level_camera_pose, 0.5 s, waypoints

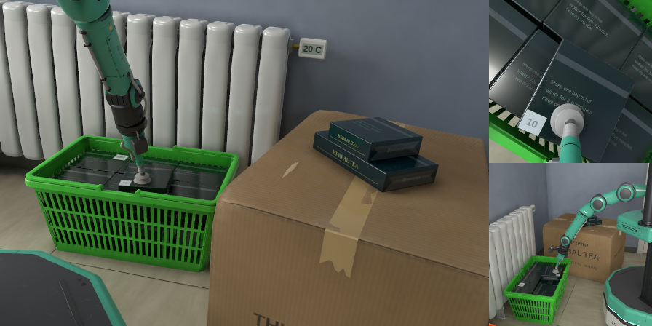R -225 525 1033, 7 94 32, 83 -23 50, 0. Camera 758, 3 40 92, 100 -7 0
R444631508507594532583477550000

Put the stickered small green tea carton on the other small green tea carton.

R448612507511594533588475540000
